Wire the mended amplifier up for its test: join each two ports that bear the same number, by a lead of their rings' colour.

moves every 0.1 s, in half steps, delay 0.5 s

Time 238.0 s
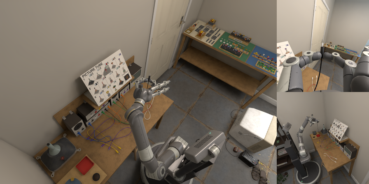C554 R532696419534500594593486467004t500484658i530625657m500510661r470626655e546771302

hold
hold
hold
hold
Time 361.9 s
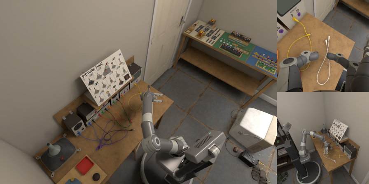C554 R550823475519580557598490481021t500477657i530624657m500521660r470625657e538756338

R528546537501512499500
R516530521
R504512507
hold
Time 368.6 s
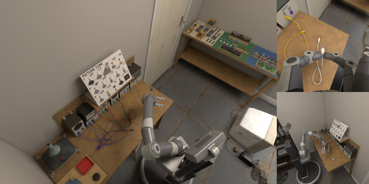C554 R554819462523580555596492473004t500484658i530626656m500511661r470627655e539760328

R448458434499492499500
R441460435499486501500
R439462439499480501500
R437464441499478501500
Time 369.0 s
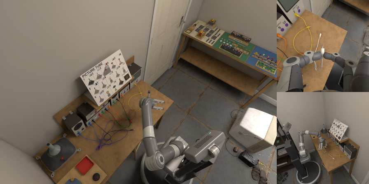C554 R546807447520581555597493475004t500484658i530626656m500511661r470627655e544763313

R436466442499478501500e539494472
R436468442499476501500e539490478
R434468443499476501500e536490480
R434468443499476501500e532490484
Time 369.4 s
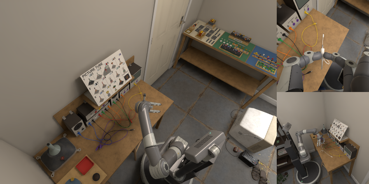C554 R534798432516581557598493483004t500484658i530626656m500511661r470627655e551765302

R434468443499476501500e530490489
R436468442500476503500e529490493
R437468444500476503500e521492494
R437468444499476501500e502506493
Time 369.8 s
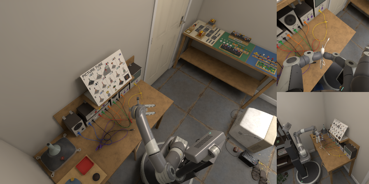C554 R520790419505581558600493501004t500484658i530626656m500511661r470627655e559764296

R434472443499476501500e496508496
R430476447500478503500e501498501
R427490456500482503500
R422512468499486501500
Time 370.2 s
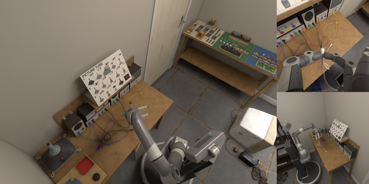C554 R507784407495581558598494517004t500484658i530626656m500511661r470627655e566763293

R425540490499488501500
R437562511498488504500
R448572526498486504500
R453576532500486503500
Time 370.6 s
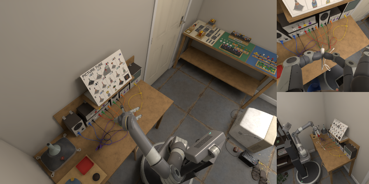C554 R490777393483581556593495535004t500484658i530626656m500511661r470627655e566763292

R459578535500486503500
R460580534500486503500
R460580537500486503500
R459580535500488503500
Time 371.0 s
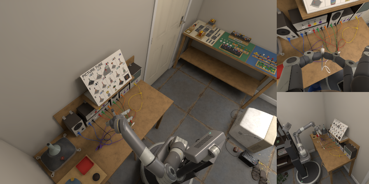C554 R474787392477581554590496544004t500484658i530626656m500511661r470627655e560766294

R460578537500488503500e476496527
R460578537500486503500e476492533
R459578538500486503500e470498533
R457578536500488503500e465504535
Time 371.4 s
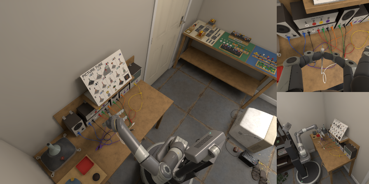C554 R464804399471582550584497554004t500484658i530626656m500511661r470627655e554768296

R457576536500488503500e463508539
R457574539500486503500e461510544
R454574539500486503500e458512546
R454572539500488503500e457516551
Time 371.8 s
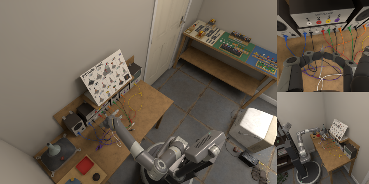C554 R455822406466582547579498562004t500484658i530626656m500511661r470627655e548768302

R457568539500490503500e460518551
R462558535499492501500e463522545
R473540527
R485524519500498503500
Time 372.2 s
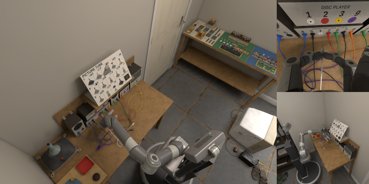C554 R444838414460581542572499569004t500484658i530626656m500511661r470627655e539770311

R494510511
hold
hold
hold
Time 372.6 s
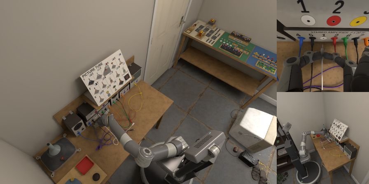C554 R435852421457582539567500574004t500484658i530626656m500511661r470627655e530775321

R498500504
R494500508
R493500510
R493500510
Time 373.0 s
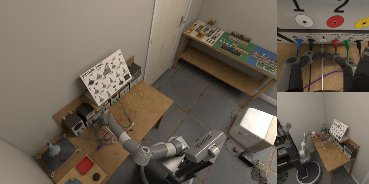C554 R433854423456581539567501575004t500484658i530626656m500511661r470627655e527777324

R493500510
R493500510
R493500507
R494500505
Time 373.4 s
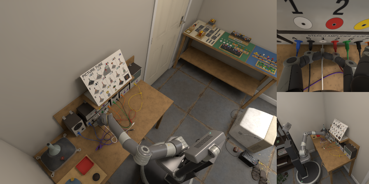C554 R432854424456581539567501574004t500484658i530626656m500511661r470627655e527777325

hold
hold
R499500501
hold
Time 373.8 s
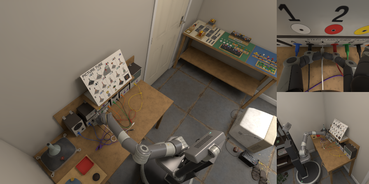C554 R430854426456581539567501574004t500484658i530626656m500511661r470627655e525778327

hold
R497500506
R493498510
R492498512
R494500511
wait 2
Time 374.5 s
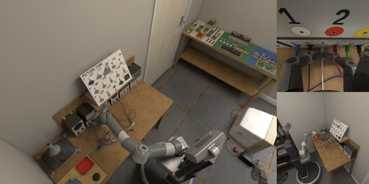C554 R430854426456581539567501574004t500484658i530626656m500511661r470627655e525779327

R494500508
hold
R494502508
R493502510
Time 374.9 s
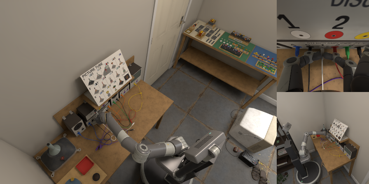C554 R429854427456581538567501574004t500484658i530626656m500511661r470628654e524779329

hold
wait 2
R493502510
hold
R493504510
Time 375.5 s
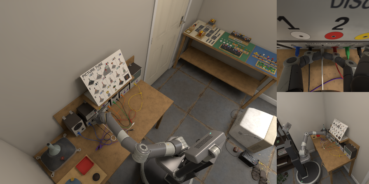C554 R429854427456581538567501574003t500484658i530626656m500511661r470628654e524779329

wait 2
R494502505501500499500t500494500i500499501m500504498r500497503
R496502504t500490501m500512499r500496504
R499500501t500489501m500514499r500495504
R502500496t500490500i500502498m500511501r500495504
Ri500499500m500502501
R499498499503498500500
R502492496506498500500i500500499m500497500
R505480490508498500500t500499501i500505495
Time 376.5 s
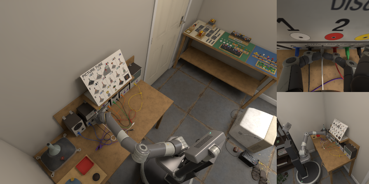C554 R428854427457582539568501574008t500482658i530626656m500513659r470627655e524780329

R509466483514498501500t500502501i500505495m500499500r500499502
R515460481520500501500t500504500r500501500
R514466482517500501500t500504500i500505496r500502499
R510476488511500500500
